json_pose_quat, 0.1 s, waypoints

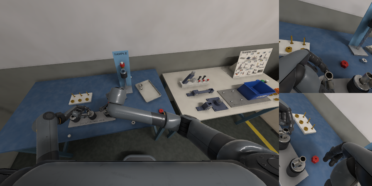R 455 174 160, 0 0 -100, 82 57 1, 69, tips 17 4 124, 27 90 124, 6 89 124, -13 40 66. L 419 367 92, 11 -74 -66, -95 -28 16, 19, tips 16 -21 123, 25 -68 125, 6 -45 63, -14 -43 56. Base. Head 0 52. Camera 125 0 696, 62 0 -79, 0 -100 0
{"right": {"position": [0.455, 0.174, 0.160], "rotation": [0.000, 0.465, 0.885, 0.003], "gripper": 0.069, "thumb": [0.017, 0.004, 0.124], "index": [0.027, 0.090, 0.124], "middle": [0.006, 0.089, 0.124], "ring": [-0.013, 0.040, 0.066]}, "left": {"position": [0.419, 0.367, 0.092], "rotation": [0.300, 0.749, -0.519, 0.282], "gripper": 0.019, "thumb": [0.016, -0.021, 0.123], "index": [0.025, -0.068, 0.125], "middle": [0.006, -0.045, 0.063], "ring": [-0.014, -0.043, 0.056]}, "base": [0.000, 0.000, 0.000], "head": [0.000, 0.907]}

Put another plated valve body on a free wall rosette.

{"right": {"thumb": [0.016, 0.004, 0.124], "index": [0.027, 0.090, 0.125], "middle": [0.006, 0.090, 0.125], "ring": [-0.013, 0.040, 0.067]}, "left": {"rotation": [0.300, 0.753, -0.514, 0.280], "gripper": 0.020, "thumb": [0.016, -0.020, 0.123], "index": [0.025, -0.069, 0.125], "ring": [-0.013, -0.043, 0.056]}, "head": [-0.007, 0.907]}
